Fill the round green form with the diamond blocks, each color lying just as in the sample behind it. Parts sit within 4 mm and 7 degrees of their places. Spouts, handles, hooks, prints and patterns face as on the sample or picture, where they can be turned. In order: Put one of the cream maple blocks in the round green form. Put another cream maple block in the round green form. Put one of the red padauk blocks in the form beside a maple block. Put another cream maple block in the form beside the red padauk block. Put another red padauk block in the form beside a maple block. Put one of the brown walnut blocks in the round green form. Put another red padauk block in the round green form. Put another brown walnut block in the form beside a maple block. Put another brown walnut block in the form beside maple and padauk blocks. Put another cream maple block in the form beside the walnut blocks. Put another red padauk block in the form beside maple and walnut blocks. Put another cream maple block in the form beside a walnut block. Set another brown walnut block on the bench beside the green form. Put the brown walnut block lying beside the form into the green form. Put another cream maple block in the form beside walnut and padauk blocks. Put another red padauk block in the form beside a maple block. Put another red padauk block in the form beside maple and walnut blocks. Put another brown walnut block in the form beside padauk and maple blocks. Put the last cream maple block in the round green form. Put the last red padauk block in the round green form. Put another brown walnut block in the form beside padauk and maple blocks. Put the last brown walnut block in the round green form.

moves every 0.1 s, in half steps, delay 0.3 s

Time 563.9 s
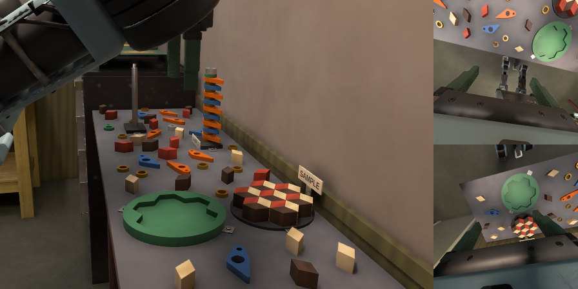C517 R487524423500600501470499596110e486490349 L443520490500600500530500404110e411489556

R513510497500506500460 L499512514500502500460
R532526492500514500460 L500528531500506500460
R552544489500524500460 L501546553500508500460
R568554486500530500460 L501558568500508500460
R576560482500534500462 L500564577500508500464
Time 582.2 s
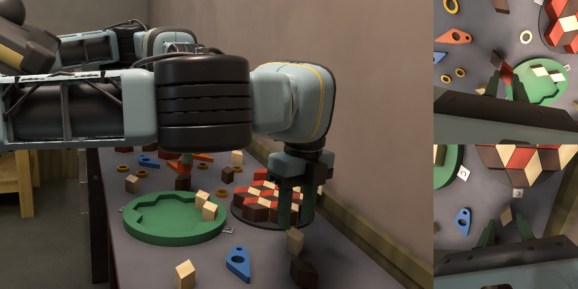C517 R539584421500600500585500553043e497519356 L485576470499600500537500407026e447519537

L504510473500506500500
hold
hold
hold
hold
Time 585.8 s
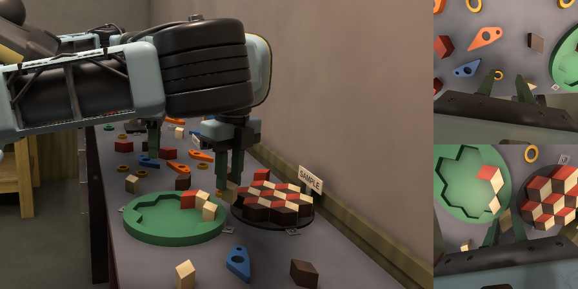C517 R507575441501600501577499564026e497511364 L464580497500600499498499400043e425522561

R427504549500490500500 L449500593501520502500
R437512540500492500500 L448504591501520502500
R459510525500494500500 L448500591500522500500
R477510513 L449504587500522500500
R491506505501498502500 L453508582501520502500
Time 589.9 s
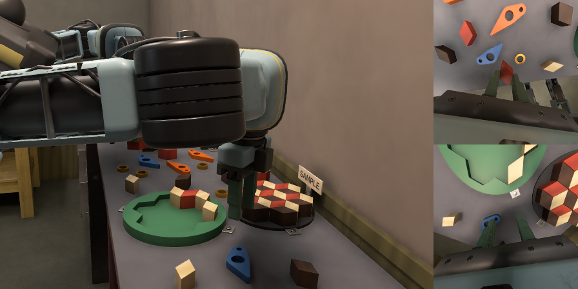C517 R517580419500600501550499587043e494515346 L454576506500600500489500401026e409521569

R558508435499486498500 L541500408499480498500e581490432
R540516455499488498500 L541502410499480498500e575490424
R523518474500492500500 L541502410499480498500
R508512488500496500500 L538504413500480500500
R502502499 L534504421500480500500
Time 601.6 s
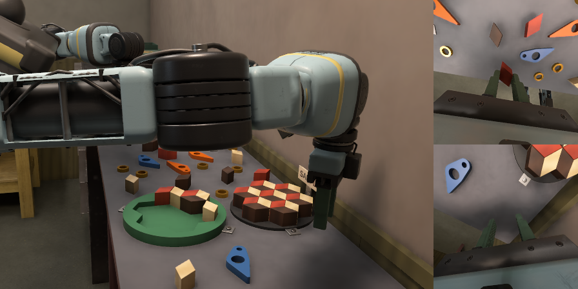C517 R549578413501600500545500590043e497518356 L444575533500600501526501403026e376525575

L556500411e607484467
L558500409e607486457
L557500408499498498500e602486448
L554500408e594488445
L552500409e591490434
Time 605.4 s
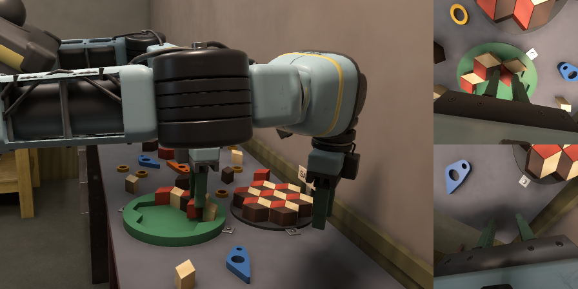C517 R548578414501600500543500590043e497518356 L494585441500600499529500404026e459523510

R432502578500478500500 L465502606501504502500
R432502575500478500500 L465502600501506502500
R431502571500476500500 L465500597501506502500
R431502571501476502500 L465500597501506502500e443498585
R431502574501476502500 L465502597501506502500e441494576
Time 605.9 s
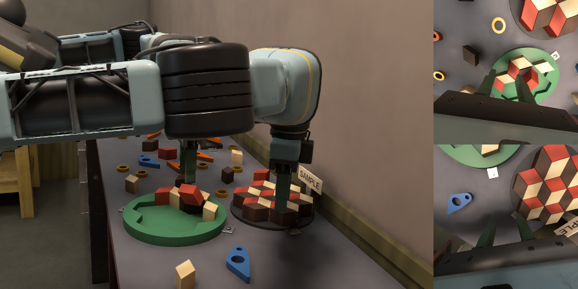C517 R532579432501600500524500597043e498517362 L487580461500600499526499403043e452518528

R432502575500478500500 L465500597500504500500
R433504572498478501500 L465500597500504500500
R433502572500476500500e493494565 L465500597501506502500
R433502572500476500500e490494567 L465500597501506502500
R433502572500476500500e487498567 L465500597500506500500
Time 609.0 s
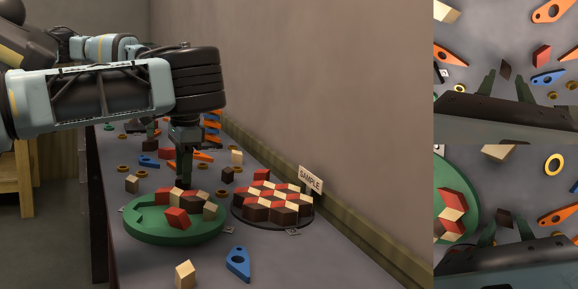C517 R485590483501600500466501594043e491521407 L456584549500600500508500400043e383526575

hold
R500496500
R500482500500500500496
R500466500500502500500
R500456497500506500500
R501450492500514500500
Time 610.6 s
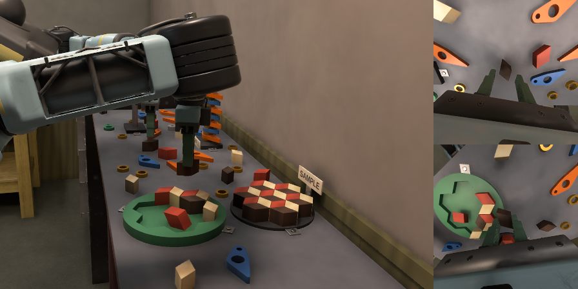C517 R488575469501600501504499600026e495511390 L456584549500600500508500400043e383526575

R511500447500532500500
R513500449500532500500e499488452
R513500449498532501500
R513500449498532501500
R514504447500532500500
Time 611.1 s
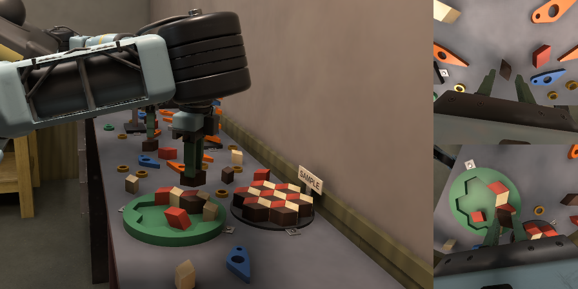C517 R492575453501600501538499593026e497510376 L456584549500600500508500400043e383526575

R513504449500530500500
R509508460500522500500
R507512474499514498500
R504510486
hold
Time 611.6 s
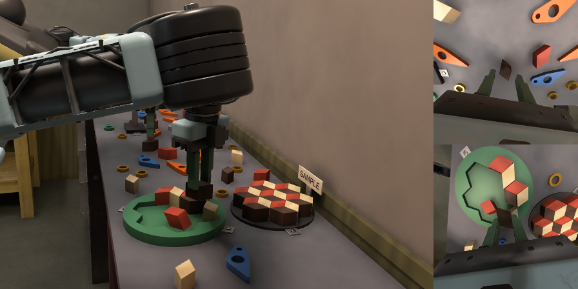C517 R496576439500600501564499577026e496509362 L456584549500600500508500400043e383526575

hold
hold
R497508503501500502500 L497512500
R495516504 L497522500502500499500
R495522504 L497524500
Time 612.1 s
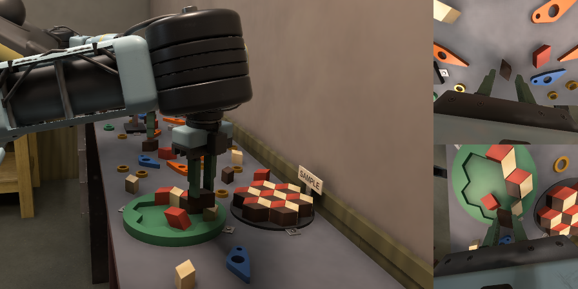C517 R497577435501600500568499573026e496509359 L456584549500600500508500400043e383526575

R497522503 L500520500
R500520503e502506506 L500514500
R503518503e501500507 L500508500
R501514502e501502504
R500512500
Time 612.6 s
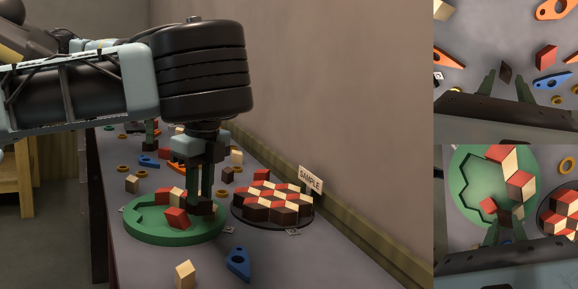C517 R496582436500600501568499573026e496512359 L456589549501600500508500400043e383528575

R502510499
R503510497
hold
hold
hold
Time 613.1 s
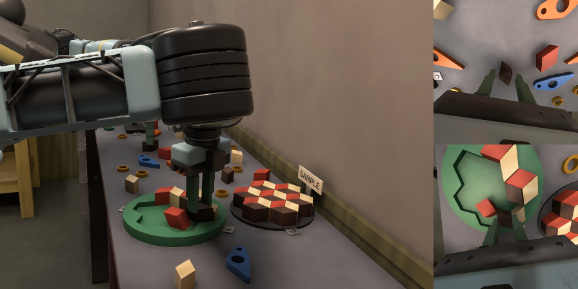C517 R496586436500600501568499573026e497513360 L456589549501600500508500400043e383528575

R500500500500500500510 L500500500500500500480
hold
hold
hold
hold
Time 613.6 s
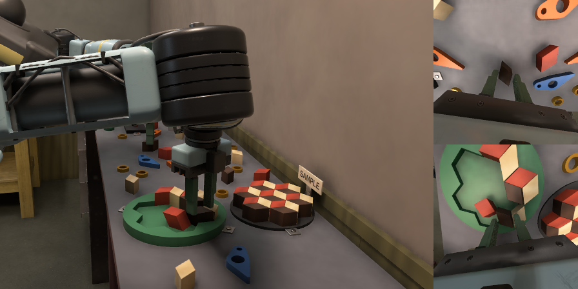C517 R497586436500600501568499573034e497513360 L456589549501600500508500400033e383528575

R500500500500500500493 L500500500500500500496
hold
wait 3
R500490497 L500490500
R501474494 L500472500
R497468471500504500500 L503452487500502500500
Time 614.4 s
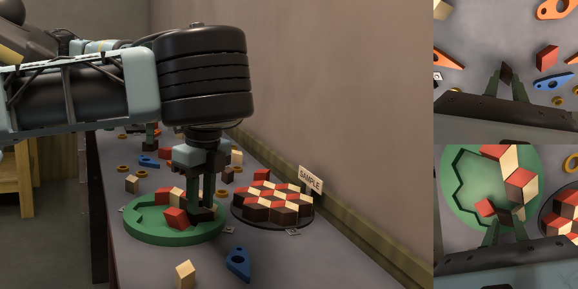C517 R497586436500600501568499573029e497513360 L456589549501600500508500400026e383528575

R493474437500510500500 L506434467500508500500
R492486411500518500514 L515438439500516500500
R494496400498524501500e468498403 L521462414500522500500e561468492
R492500398498530501500e461502401 L524486399500524503500
R491500399500532500500e454512401 L525496395498524501500
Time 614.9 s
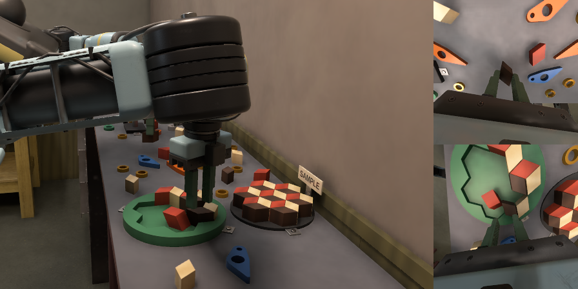C517 R496581429501600501571499571029e495511353 L457580546501600500505500400026e384526575

R490504402500530500500e448518403 L524500393499524498500
R491508409500530500500e445520413 L524502393499524498500
R493512428498526501500 L524502393498524501500
R496518457498518501500 L525500395498524501500
R499518480498510501500 L527502396500524500500
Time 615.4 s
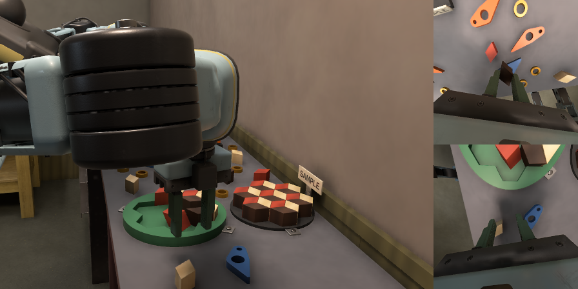C517 R494580401501600501587499549043e483513325 L463575520501600501484501401026e404519571

R499510493 L524502396499524498500
L524500396499524498500e581488432
L525500395500524500500
L524500393500524500500
L523502394497524500500
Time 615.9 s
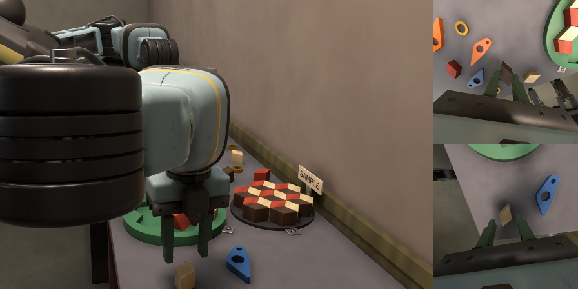C517 R493584390500600500593500536043e476517316 L469575491500600500461500408026e429517557

L522502400497524500500e557502418
L523504407500524500500e550498416
L518506427500520500500e536498433
L509510451499516498500e522506457
L506510475499510498500
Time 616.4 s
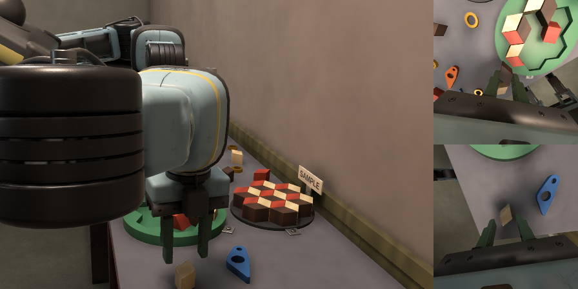C517 R493584390500600500593500536043e476517316 L475576462500600500441499419026e448516535

hold
hold
hold
L500500500
R500506500 L500504500
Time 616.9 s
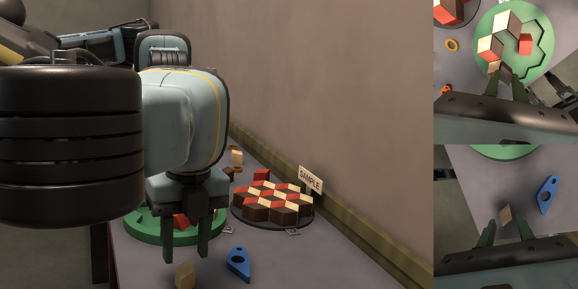C517 R493584390500600500593500536043e476517316 L478577450500600500432500427026e454517524

R502516499500502497500 L500512500
R502522499 L498520501
R502522499500502500500 L498526501
R500516500 L501528502
R500510500 L501526502
L500520503
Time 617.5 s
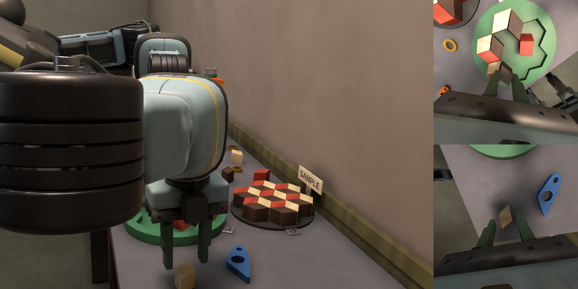C517 R493587390501600500594499535043e476518316 L477580450500600500432500427026e454518524

L501514504
R500500500 L503508503
hold
hold
hold
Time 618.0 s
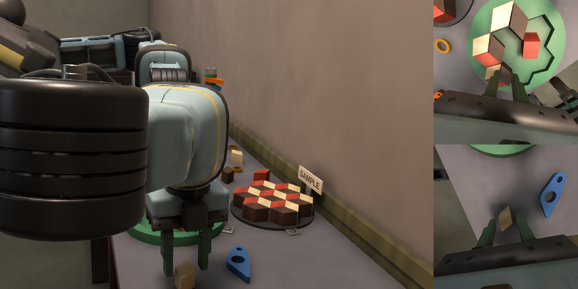C517 R493589390501600500594499535043e477519316 L478586450500600500432500427026e455522524

R500500500500500500480 L500500500500500500510
hold
hold
hold
hold
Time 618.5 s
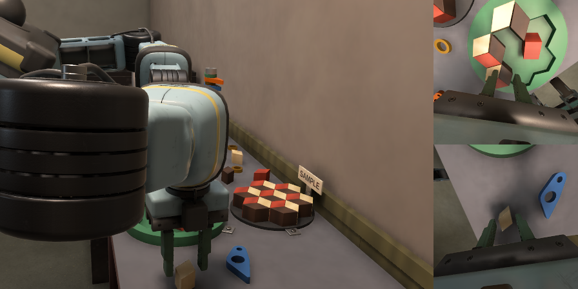C517 R493589390501600500594499535035e477519316 L478586451500600500432500427036e455522524

L500500500500500500493
R500500500500500500496
hold
R500490500 L500490503
R500472500 L499474508
R499450511500496500500e501472507 L498468532
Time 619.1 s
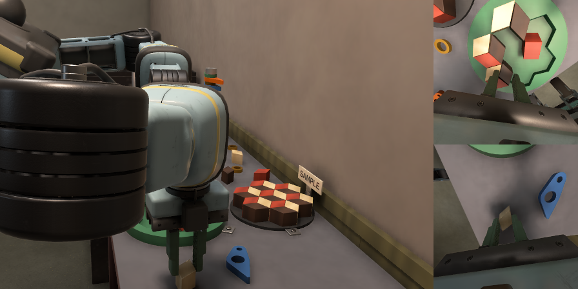C517 R493589390501600500594499535026e477519316 L478586451500600500432500427029e455522524

R497430528500490500500 L493474568500498500500
R494438556500484500500 L489484594500496500514e455486578
R489468586498480501500 L489494604500494500500e446492582
R489490601500478500500 L490500606500494500500e439500583
R489498607500476500500 L490502606501494502500e436508577
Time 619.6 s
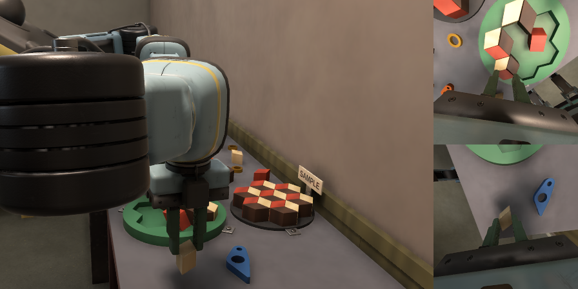C517 R493579393501600501593499538026e477514317 L477581458500600500432500426029e451519531

R489502607500476500500 L489502604501494502500e434506568
R489502607500476500500 L489500604500494500500e429504565
R488502603503476500500 L490500606500494500500e427504559
R489504594503476500500 L489502604501494502500
R493508575500480500500 L489500604501494502500
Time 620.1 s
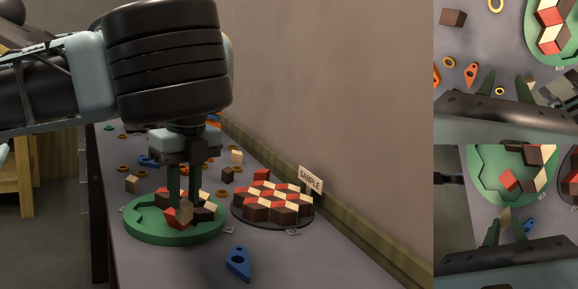C517 R490575419501600500582500557026e491507344 L475580487500600500436500423043e434519553

R496512549500484500500 L487500605500494500500
R497510525502490499500 L489504601502494499500
R499504508 L490508593502494499500e443502525
L492512573501494502500e454502516
L496516547
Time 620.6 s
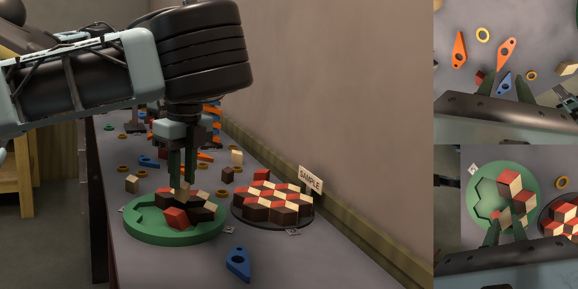C517 R487577442500600500570500572026e496508366 L472580516500600499441499419043e414522567

L499516521500498500500
L501510507
hold
hold
hold
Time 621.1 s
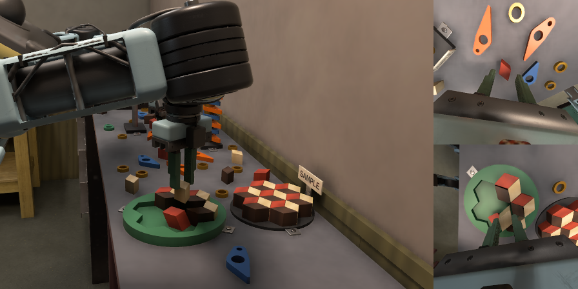C517 R487577443501600501568499573026e496508367 L470584532500600499444500417043e403524571

hold
R497510497498500501500 L497510500502498499500
R496518495 L496520501502496499500
R497526497 L497524500
R500528500 L500520500
R500526500 L500514500
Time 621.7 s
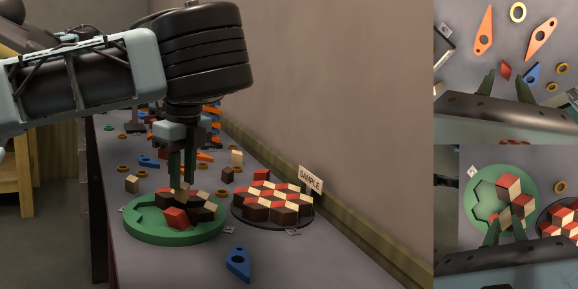C517 R487578443501600500569500573026e496508367 L470585533501600500445500417043e403524571

R501524502e503510503
R504516505e501502507 L500502500
R506508508
R505504509
R502504506
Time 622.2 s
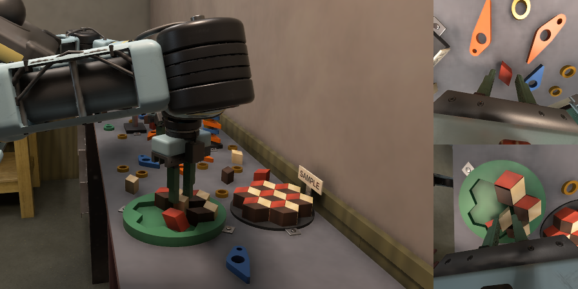C517 R487585442500600500568500573026e497512368 L470589533501600500446501416043e403526571

R501502502
hold
hold
R500500500500500500510 L500500500500500500480
hold
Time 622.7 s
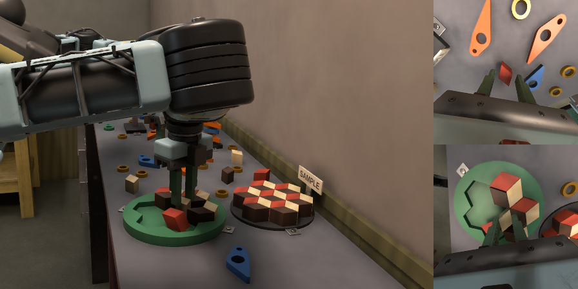C517 R488586444500600500569500573026e497512370 L470589533501600500446501416043e403526571

hold
hold
hold
R500502500500500500493 L500500500500500500496
hold
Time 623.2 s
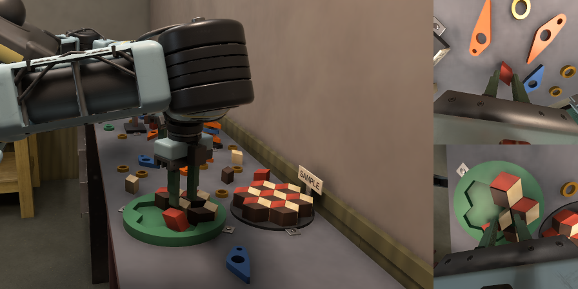C517 R488586444500600500569500573036e497512370 L470589533501600500446501416026e403526571

hold
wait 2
R500492500 L500490500
R502478499 L500472500
R509468495500502500500 L503450487500496500500
R520466489500510500500 L505434465500490500500e519470492
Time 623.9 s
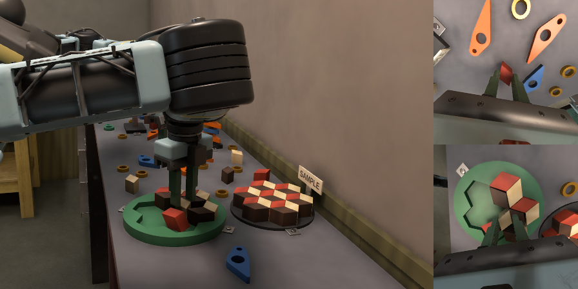C517 R488586444500600500569500573029e497512370 L470589533501600500446501416026e403526571

R529470482500518500514e495488491 L507440438500484500500e536466484
R535476480500526500500e494488474 L511464412500476500500e556472478
R538482477500532500500 L513486395498472501500e570482466
R541484477500534500500 L512496390498472501500e575486460
R541484477500532500500 L512498390500472500500e576486454
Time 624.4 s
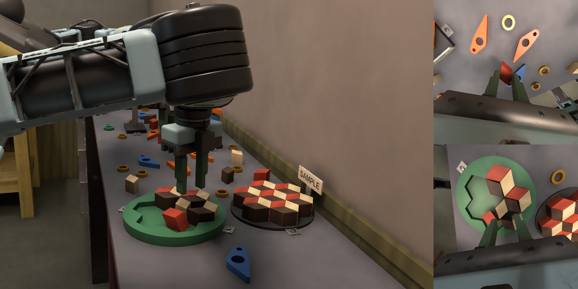C517 R492579442501600500574500568036e496508366 L471576525501600500452501412026e407521570

R541486477500532500500 L512502390500472500500e575488450
R538486477500534500500 L512502390499470498500e574492443
R541484477502534499500 L513502392499470498500e574492433
R541486477500532500500 L513502392500472500500e569486429
R540486476500532500500 L510500392498472501500e565488422
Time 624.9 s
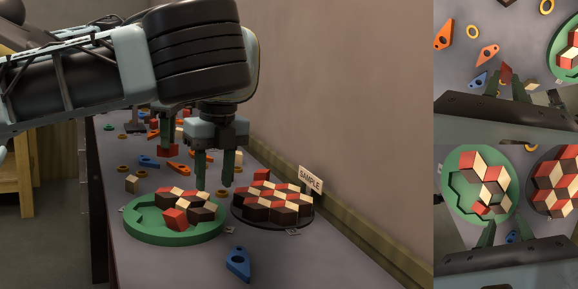C517 R503574435500600500592500539043e495507360 L474575493500600501479501402026e427516558

R539484479500532497500 L512500390499470498500e560490418
R539486479499532498500 L512502390499470498500e555494415
R541486477500532500500 L511502396499472498500e548496413
R540486476500532500500 L510504404500472500500e539498417
R535484480500526500500 L508506424500476500500e529500431
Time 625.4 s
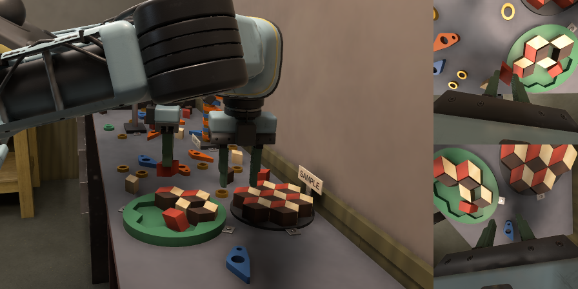C517 R513570429501600501599499512043e494505355 L476575466500600500504500400026e446513537

R529488485500518500500 L504510451497482500500e516502459
R518492491499510498500 L503510475497490500500e508506481
R507500497499504498500 L501506492500496500500
hold
R500498500
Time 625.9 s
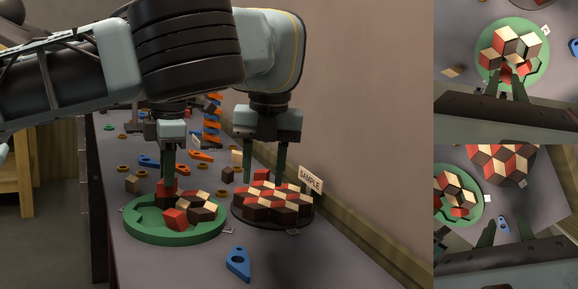C517 R524566423501600501599500486043e493504352 L479577443500600500528500404026e456513517

hold
L500504503
L500512503
L500520503499500498500
L501526502
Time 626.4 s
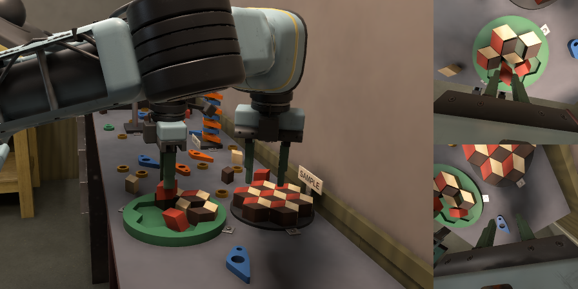C517 R524566423501600500599499485043e493504352 L479577442500600500529500404026e456513516

L501528502
L500526500
L501520502
L505512506
L506506508
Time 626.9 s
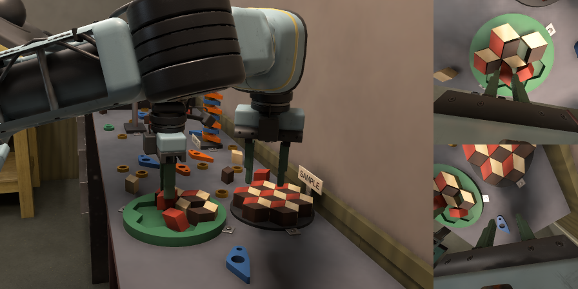C517 R524566423501600500599499485043e493504352 L479583443500600499529499404026e457516517

L505506506
hold
hold
L500500500
hold
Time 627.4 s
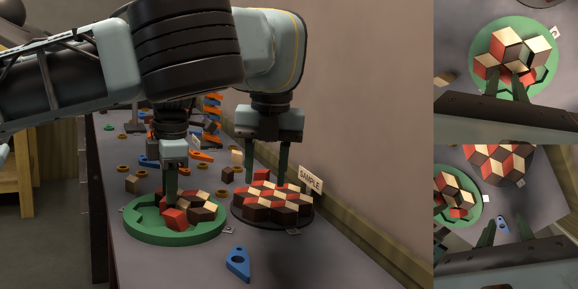C517 R524566423501600500599499485043e493504352 L480586444500600499529499404026e457519517

hold
L500500500500500500510
hold
R492502506 L500492503
R478504518 L498476507
R458508534500502500500 L489466527500498500500e486474527
R437514549 L473472563500494500493e471472559
R422516560 L465482587502492499507
